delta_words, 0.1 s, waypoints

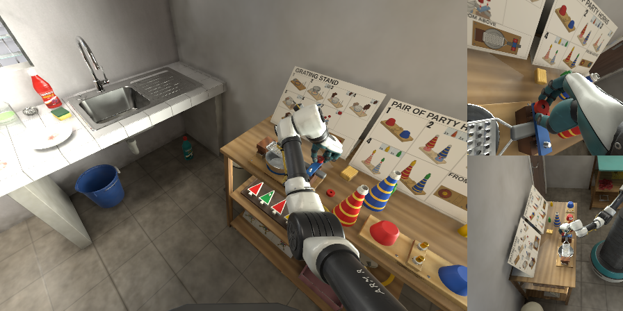R 312 523 514, 0 100 1, 98 0 19, 20, tips 15 30 124, 24 66 125, 6 64 125, -10 41 60, -21 40 54. Base. Head -1 43. Camera 657, 0 70 71, 100 0 0

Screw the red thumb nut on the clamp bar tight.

R right 2 up 1 near 1 cw 22 close 14t500504499i499499500m500499500r500500501l500500501 B500500500 E497500
